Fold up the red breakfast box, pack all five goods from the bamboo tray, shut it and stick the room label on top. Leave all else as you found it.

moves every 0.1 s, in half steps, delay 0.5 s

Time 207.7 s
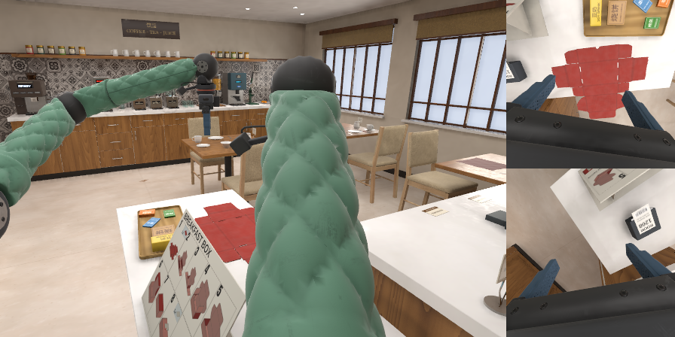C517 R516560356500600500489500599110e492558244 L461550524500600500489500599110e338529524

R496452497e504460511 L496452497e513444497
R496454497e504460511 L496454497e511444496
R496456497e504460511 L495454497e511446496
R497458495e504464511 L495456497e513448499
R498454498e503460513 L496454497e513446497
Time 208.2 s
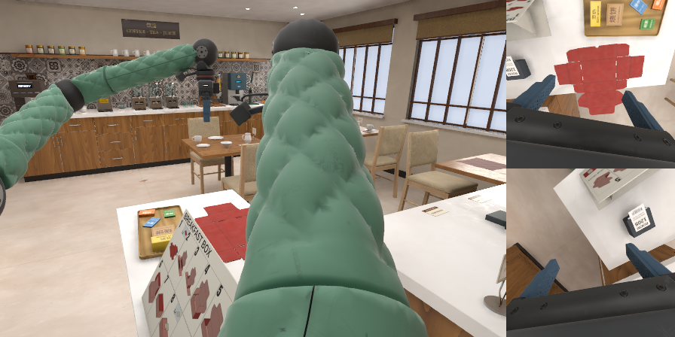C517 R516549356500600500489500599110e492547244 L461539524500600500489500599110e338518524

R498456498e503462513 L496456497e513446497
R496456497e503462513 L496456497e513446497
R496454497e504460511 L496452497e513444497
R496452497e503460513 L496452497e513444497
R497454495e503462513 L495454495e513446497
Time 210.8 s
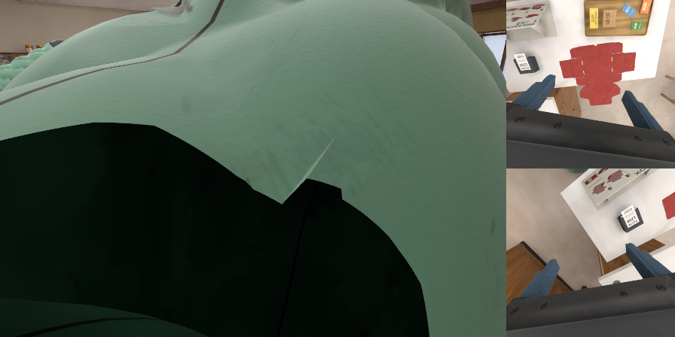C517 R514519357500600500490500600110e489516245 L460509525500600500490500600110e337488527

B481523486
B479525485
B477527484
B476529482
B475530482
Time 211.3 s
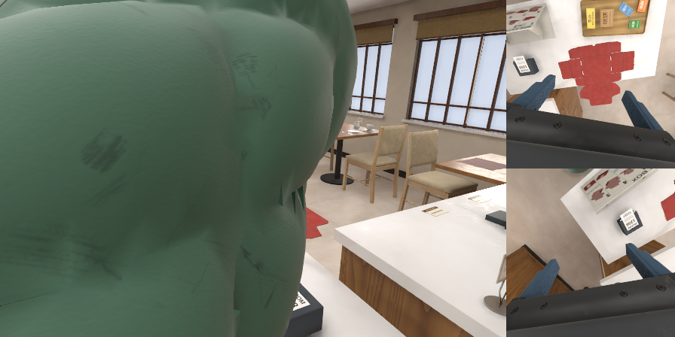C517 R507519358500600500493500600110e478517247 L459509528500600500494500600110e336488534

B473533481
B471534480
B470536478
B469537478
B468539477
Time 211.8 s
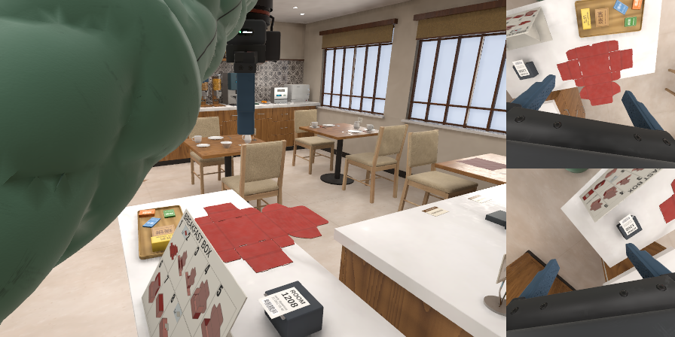C517 R496519360500600500499500600110e460516251 L458509533500600500499500600110e335488546

B467540476
B466542475
B464543475
B462545473
B462546472
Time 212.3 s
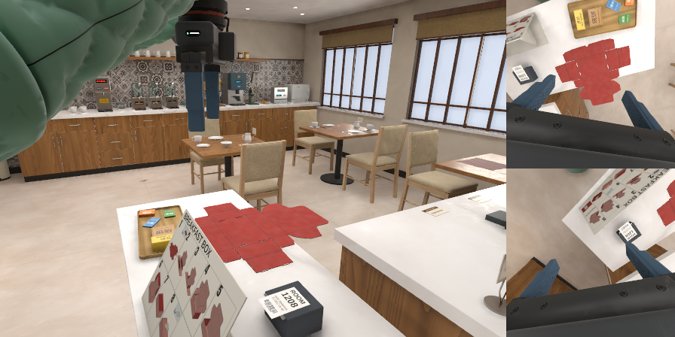C517 R481519365500600500507500600110e437516259 L456509540500600500507500600110e335488562

B462548472
B460549471
R498498500 B460548471
B460549471
B459551470
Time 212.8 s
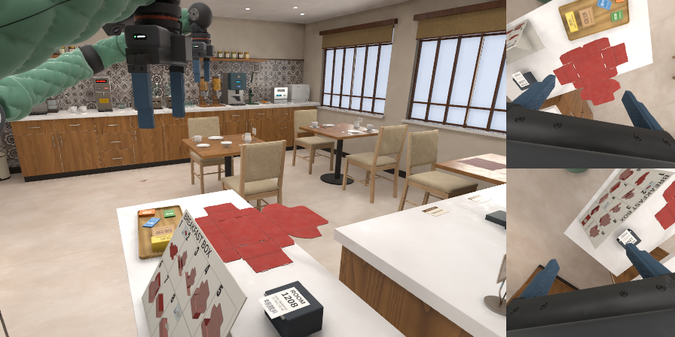C517 R463519372500600500516500599110e410517270 L454509548500600500516500599110e336488582

B458552469
B458552469
B456554468
B456553469
B456553468
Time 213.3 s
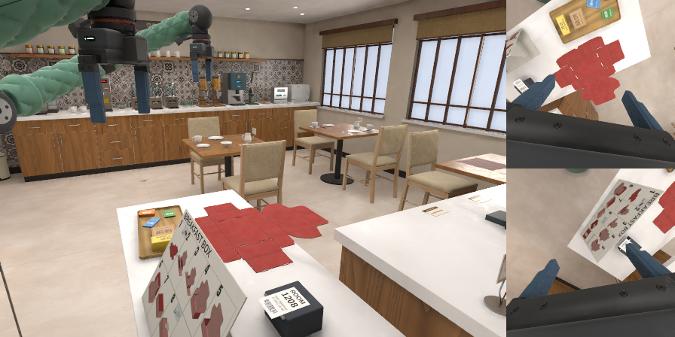C517 R444519382500600500526500597110e380517286 L453509559500600500526500596110e339488604

B456554468
B455555467
B456554468
B455555467
B457553469
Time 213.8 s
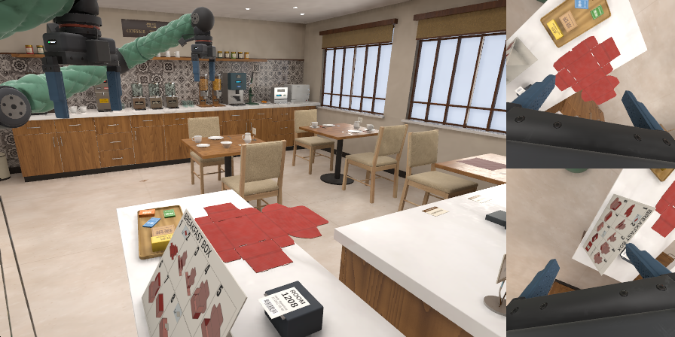C517 R424519395500600500537500593110e350517307 L454509569500600500537500593110e345488627

B455555468
B456554468
B457553468
B457553468
B457553469
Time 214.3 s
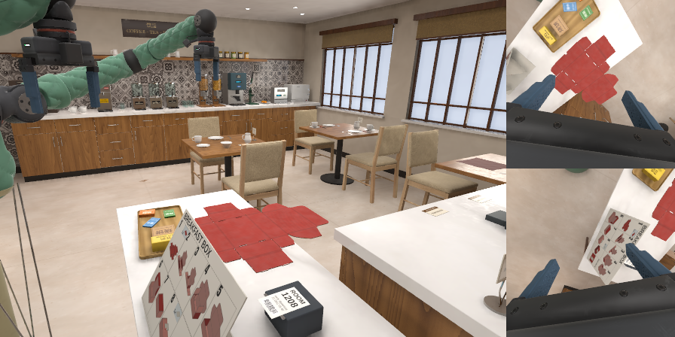C517 R406519411500600500548500588110e322517332 L455509580500600500548500588110e355488650

B457553469
B459551470
B459549471
B460549471
B460549471
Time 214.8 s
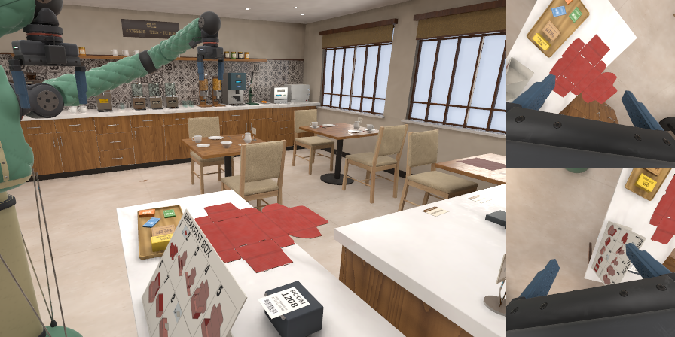C517 R389519428500600500557500582110e297517360 L458509591500600500558500582110e366488672

B462547472
B463545473
B463545473
B464543475
B465542475
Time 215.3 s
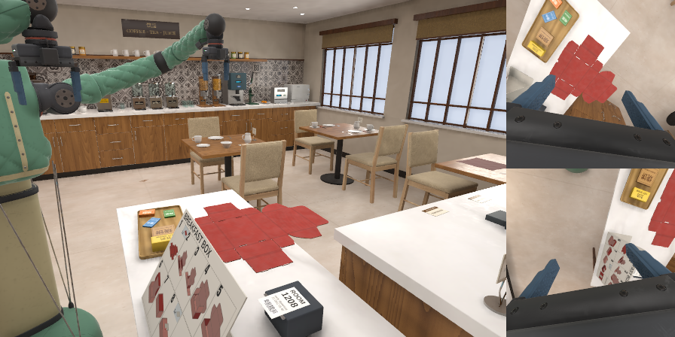C517 R376519447500600500566500575110e276517389 L462509601500600500566500575110e380488692

B467540476
B468540476
B469538477
B470536478
B472534480
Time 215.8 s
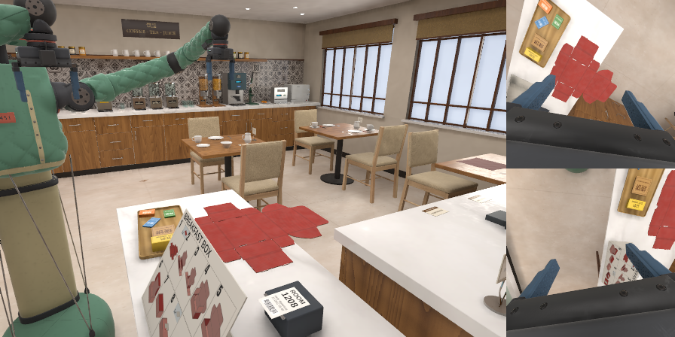C517 R365519464500600500573500568110e260517417 L466509609500600500573500568110e393488708

B472533480
B474531481
B476528483
B477527484
B479525485
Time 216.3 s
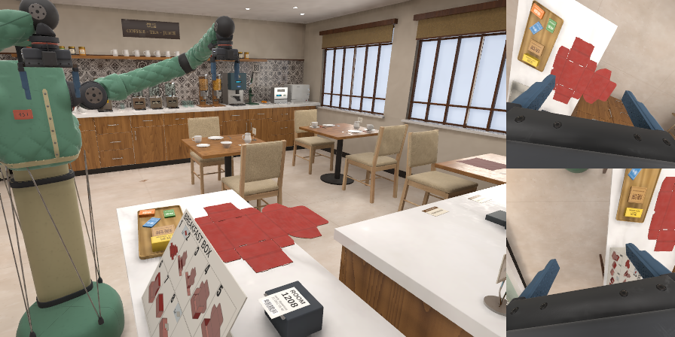C517 R358519480500600500579500562110e249517441 L471509616500600500579500562110e406488720

B481523486
B483521488
B484519489
B486517490
B487515491
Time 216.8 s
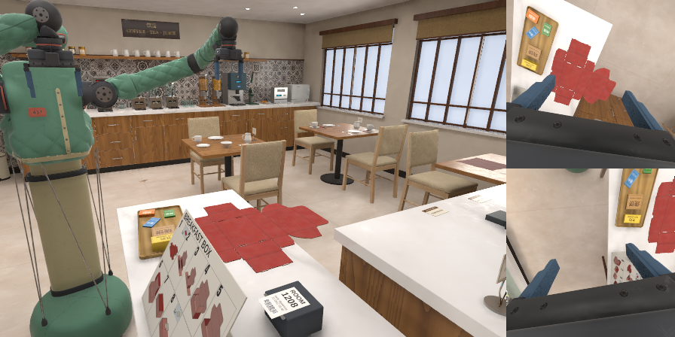C517 R353519493500600500583500556110e242517461 L474509621500600500583500556110e417488729

B489513492
B491510493
B493508495
B495506497
B497504498
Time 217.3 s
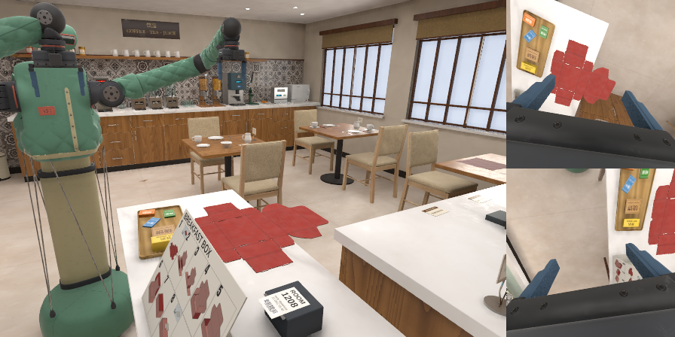C517 R350519502500600500585500553110e238517475 L477509624500600500585500552110e425488735

hold
hold
B500502499
B499505497
B498507496
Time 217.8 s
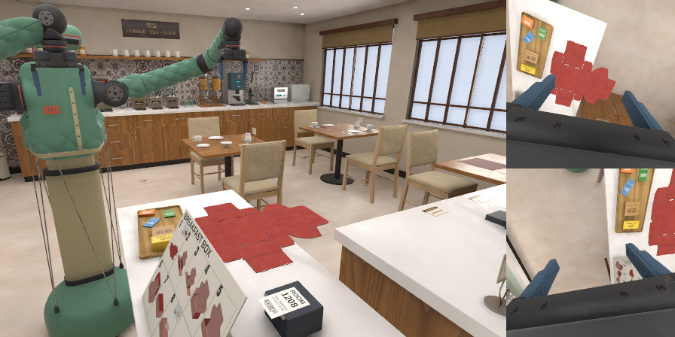C517 R349519506500600500586500551110e236517482 L479509626500600500586500551110e429487738

B497508496
B497510495
B496512493
B496515492
B495517492
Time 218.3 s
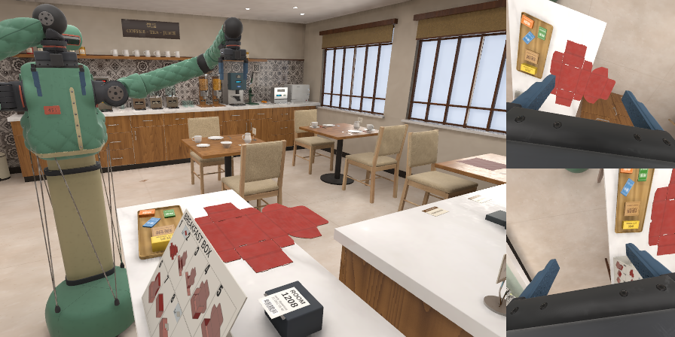C517 R349519506500600500586500550110e236517483 L479509625500600500587500550110e430488738

B495518491
B494520489
B493522489
B493524488
B493525487
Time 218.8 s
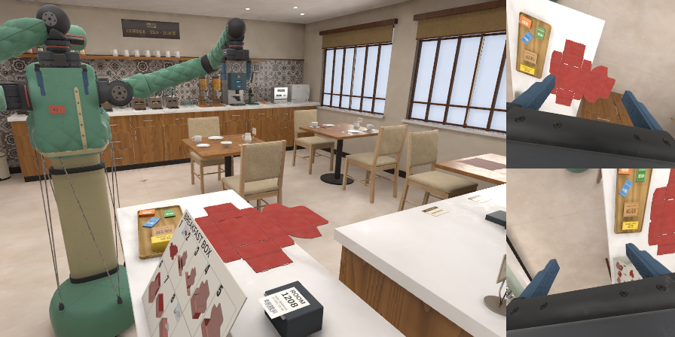C517 R350519509500600500587500548110e237517488 L483509625500600500588500548110e436488739

B492527486
B491529485
B491531484
B491532483
B490534483
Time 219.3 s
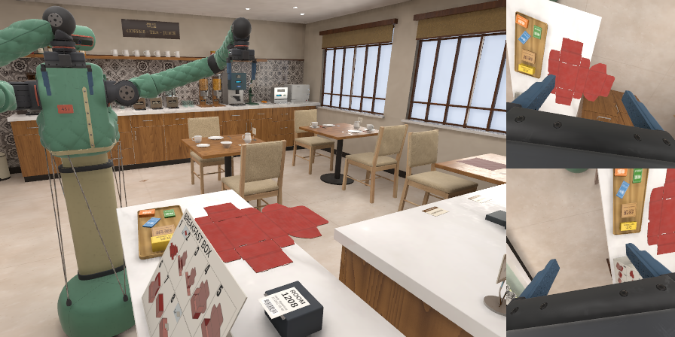C517 R352519514500600500589500545110e238517497 L489509625500600500589500545110e446488740

B489536482
B489536481
B489539480
B489540480
B488541479
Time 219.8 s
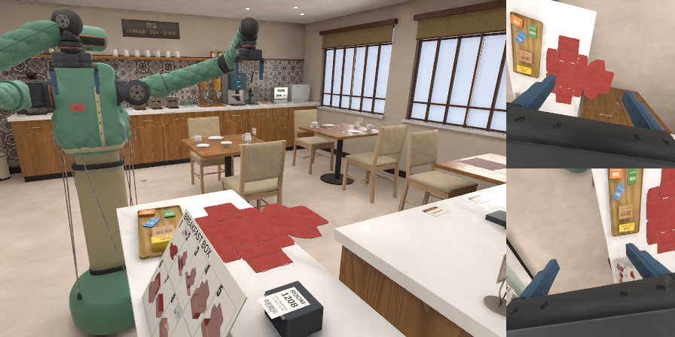C517 R354519520500600500592500540110e240517510 L498509623500600500592500540110e462488740

B488542478
B488544477
B488544477
B487545477
B486547476
